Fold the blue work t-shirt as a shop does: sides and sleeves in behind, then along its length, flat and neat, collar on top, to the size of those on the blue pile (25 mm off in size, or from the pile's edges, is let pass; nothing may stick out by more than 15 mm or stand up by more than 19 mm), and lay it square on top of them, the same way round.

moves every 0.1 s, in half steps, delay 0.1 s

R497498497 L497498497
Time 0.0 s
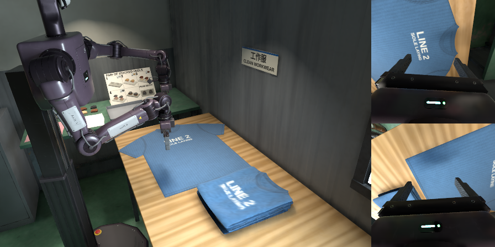C526 R467658521500600500486500599110e393622472 L459649633500600500486500599110e389565644

R499502496500502500500 L496500498500502500500
R502506493500506500496 L492506500500506500496
R504510490500512500500 L487514498500512500500
R506514489500518500491 L483518500500518500491
R507520485501522499500 L479524501501522499500
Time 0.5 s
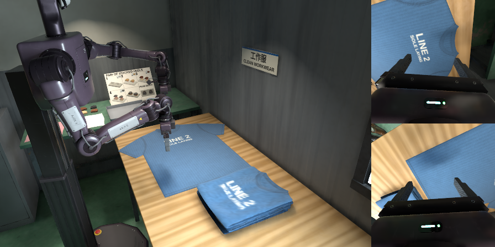C526 R468660520499600499495500600101e394622471 L457653634500600500495500600103e387565644

R510526482501526499496 L473530501501526499494
R510530479500530500500 L472532502500528500500
R512530478500530500495 L470536504500530500495
R512530478500530500500 L472536502500532500500
R510530479500532500495 L470536501500532500495e491498503
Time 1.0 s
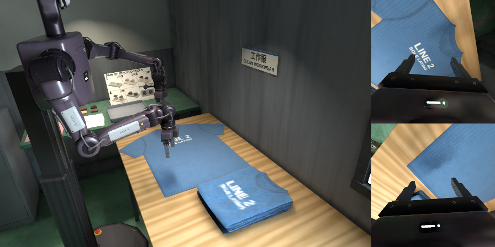C526 R472668515499600500522500597092e394623469 L450663635500600500523500597092e382566645

R513530479501532499500 L470536504500532500500
R513530479501532499496 L470536504501532499496
R510532479500532500500 L470538504501532499500
R510530479499532499495 L469538502500530500495
R513530479499532499500 L470536504499530499500
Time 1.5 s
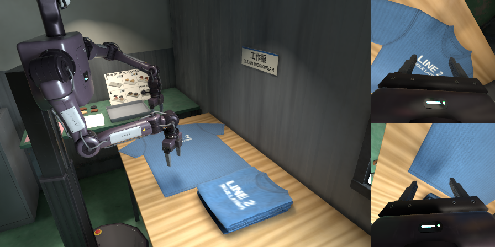C526 R475678510500600500552500586078e394623469 L442674636500600500551500586078e379566646

R515530478500530500495 L470536504500532500495
R512530480501530499500 L470536504500532500500
R510532479501532499496 L472536502500532500496
R510532476500532500500 L470536504501532499500
R512530478500532500495 L470536501501532499495
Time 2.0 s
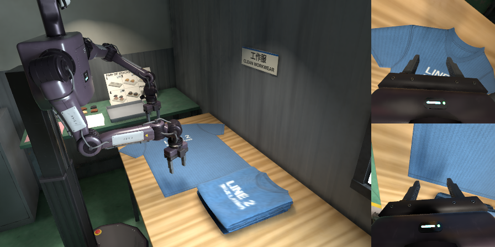C526 R479687504500600500575500566069e396622471 L434684638500600500575500566069e377568646

R512528480500530500500 L470536504500530500500
R512528480500530500497 L472534502499528499497
R510526482499526499500 L474530502500526500500
R507520485500522497500 L479524501500522500500
R506514489501518499500 L484518501501518499500
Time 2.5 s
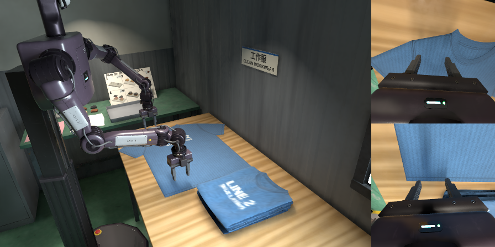C526 R483694499500600500590500544061e398621474 L427694639500600500590500544061e376570646

R504510490500512500500 L487514501501512499500
R502506493500506500500 L493508498500506500500
R499502496500502500503 L494502497500502500503
L497498497
hold
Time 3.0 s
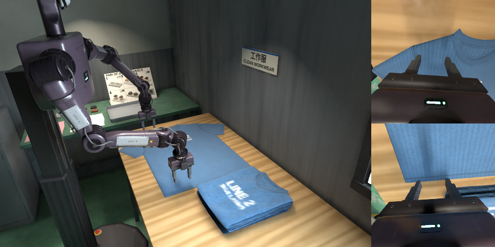C526 R483696498500600500592500538063e399621475 L425696640500600500592500538061e376570645

R500498497500500500497
L499496499500500500496
hold
R497500497500500500506 L500498497
L500498497500500500506
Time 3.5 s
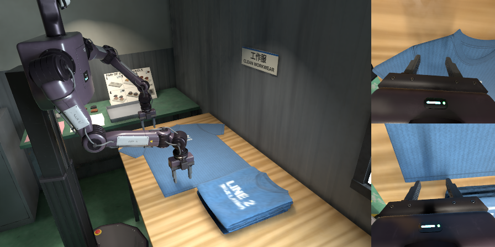C526 R484696498500600500592500538060e400621475 L426696640500600500592500538064e376570646

hold
L497498497
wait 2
R497498497 L496496496
hold
R497498497
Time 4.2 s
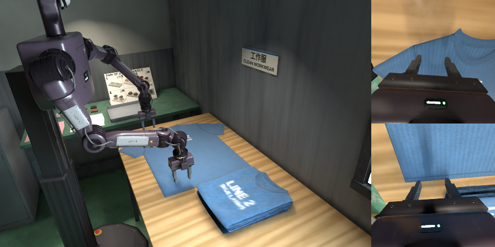C526 R483696498500600500592500538060e399621475 L425696639500600500592500538060e375570646

R497498497
hold
L499500499
R499506499 L499506499
R499516499 L497514500
R499522499501500499500 L497522500
R499526501 L499528501
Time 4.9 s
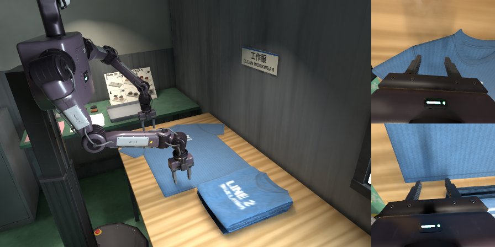C526 R483699498500600500592500538060e400621476 L425698640500600500592500538060e377572645

R499530501 L499530501
R499528499 L499528501
R499524499 L499524501
R499520499 L497518500
R499510499 L497510500
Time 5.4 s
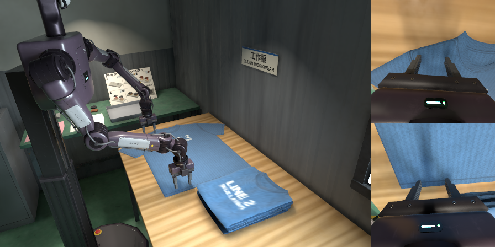C526 R483706498500600500592500538060e402620478 L425707641500600500592500538060e379577642

hold
hold
hold
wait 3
L501496499
hold
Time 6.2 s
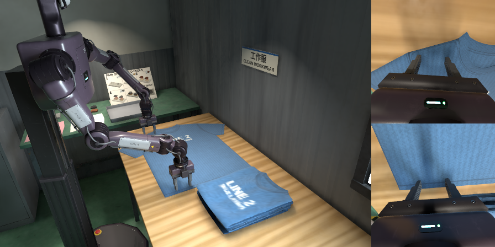C526 R483707498500600500592500538060e402619478 L425708641500600500592500538060e380578642

hold
hold
R497500497
R497502497 L497500497
R499504499 L497502497
R499504499
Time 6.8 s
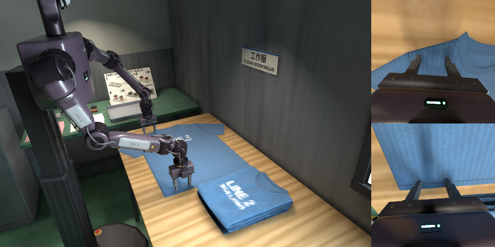C526 R483708498500600500592500538060e402620478 L425708641500600500592500538060e380578642

R499506499 L499500499
hold
R499500499 L499500499
R497502497
L497500497
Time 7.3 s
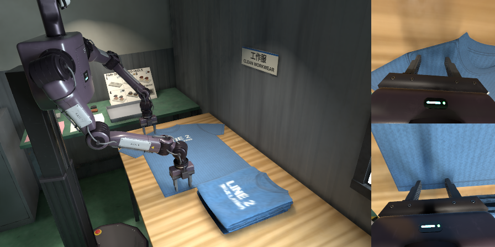C526 R483709498500600500592500538060e403619478 L425708641500600500592500538060e380578642

R499502499
L499500499
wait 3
R497502497
L500500497
R497504497
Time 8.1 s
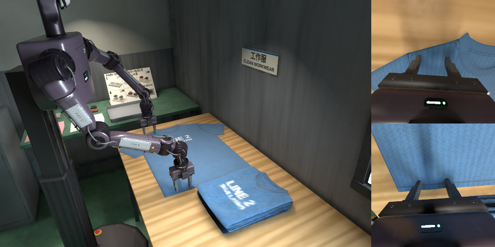C526 R484709498500600500592500538060e403619478 L425709641500600500592500538060e380579642

L499500499
L499500499
hold
L499500499
hold
L497500497
hold
L499502499
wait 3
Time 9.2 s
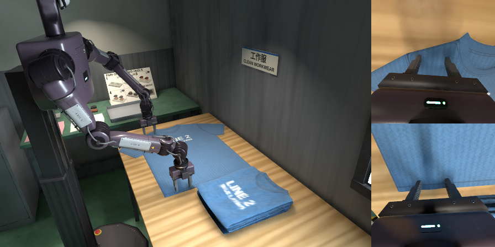C526 R484709498500600500592500538060e403619478 L425709641500600500592500538060e381579641

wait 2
R497504497500500500490 L497500497500500500490
R497504497500500500490 L497500497500500500490
R497504497500500500490 L499502499500500500490
hold
R497504497500500500504
L497502497500500500504
R497504497500500500497 L497502497500500500497
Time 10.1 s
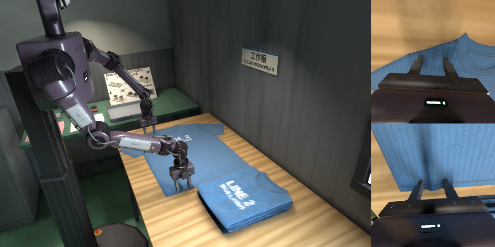C526 R484709499500600500592500538052e404619478 L426709641500600500592500538054e381579641

hold
hold
hold
R496502498500500500490
hold
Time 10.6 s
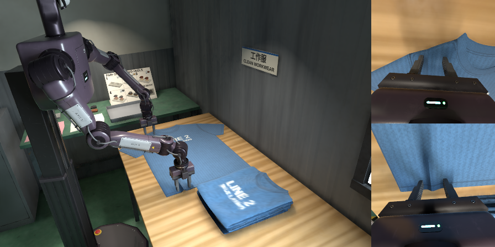C526 R484709499500600500592500538044e403619478 L426709641500600500592500538048e381579641

R497504497500500500497 L497502497500500500492
hold
hold
hold
R497504497500500500492 L497502497501500501494
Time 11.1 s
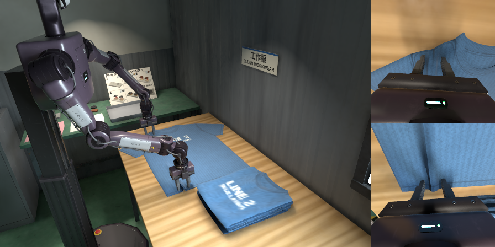C526 R484709499500600500592500538041e403619478 L426709641501600500592500538040e380579641

hold
hold
hold
R497504497500500500494 L497504497500500500494
hold
L496502498
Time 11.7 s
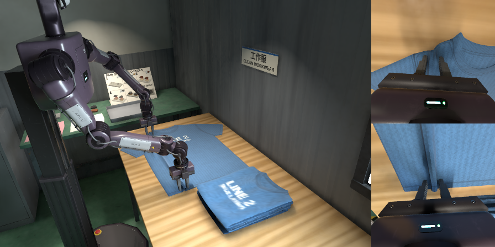C526 R484709499500600500592500538028e404619478 L426709641500600500592500538028e381579641

hold
R497504497500502500494 L496502498500500500493
L497504497
hold
hold
R497504497500500500493 L496502498500502500495
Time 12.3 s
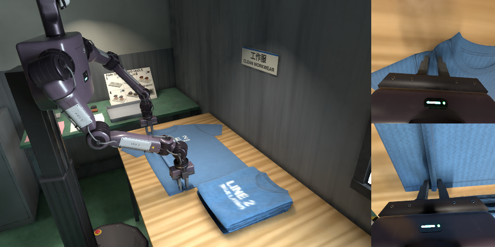C526 R484709499500600500593500537022e404619479 L426709641500600500592500538022e381579641

hold
L496504498
hold
R494504497500500500494 L496504498501500501493
hold
R497504497 L499502499
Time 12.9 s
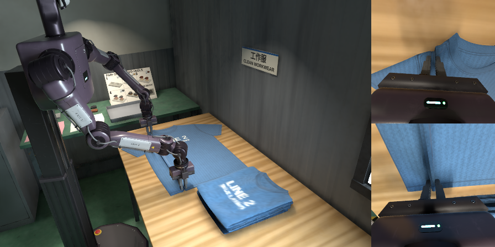C526 R484709499501600500593499538011e403619478 L426709641500600500593500538011e381579641

hold
R497504497500500500496 L497504497500500500496
hold
R497506497500500500503
L497502500
R497504497501500501495
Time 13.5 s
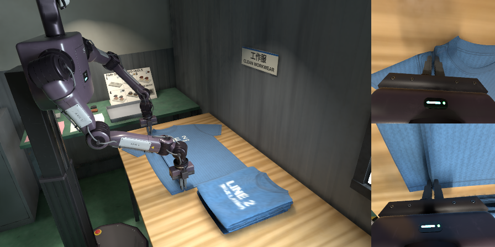C526 R484709499501600500593499538005e403619479 L426709641500600500593500537006e381579641

hold
R497504497500500500500
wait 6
R497506497
hold
hold
R496504496
L499504499
hold
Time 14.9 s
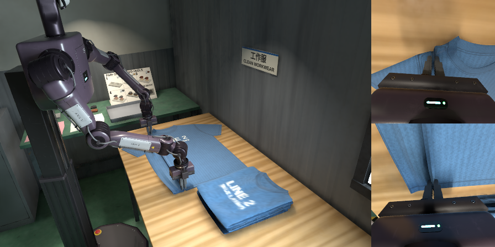C526 R484709499500600500593499538003e403619479 L426709641500600500593500537006e381579641

L497502500
hold
R497506497
hold
L499502499
R497504497
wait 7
R497506497
hold
hold
R497504497
hold
hold
hold
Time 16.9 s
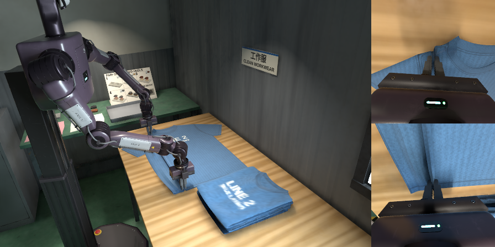C526 R484709499500600500593500538003e403619479 L426709641500600500593500537006e381579641

hold
hold
hold
R497506497
hold
L499504499
R497504497
hold
L497502500
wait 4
L499504499
hold
hold
hold
R497506497 L496502498
hold
hold
L499502499
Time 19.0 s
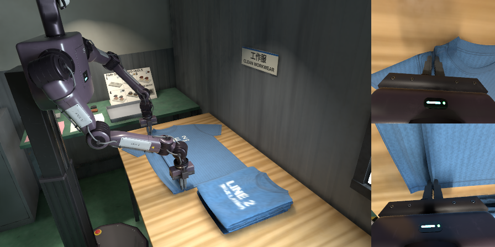C526 R484709499500600500593500538003e404619479 L426709641500600500593500537006e380579641

R496504496
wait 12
L499502499500500500497
hold
hold
hold
hold
hold
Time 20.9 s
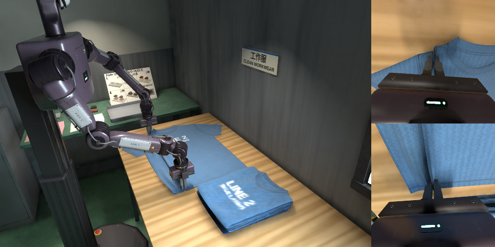C526 R484709499500600500593499538003e403619479 L426709641500600500593500537005e381579641

hold
R497496497500500500500 L499494499501498499500
R500486497500500497500 L500484500
R507470499502500496500 L504468504502500496500
R508456500502500496500 L506456506503500494500
R510452502503500494500 L507452504504500493500
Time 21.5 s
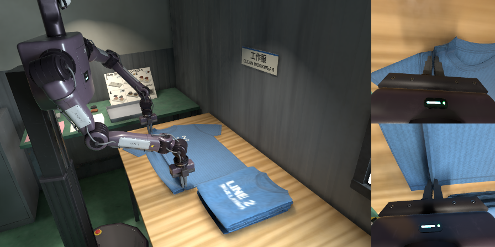C526 R485703499503600501593497538003e401620478 L427703642503600501592497538005e377575644

R511456500503500494500 L510454504504500493500
R516456502502500493500 L514456506503500494500
R518458505503500492500 L515456507502500493500
R518458505503500492500 L518456507503500492500
R518458505503500492500 L520456506503500492500
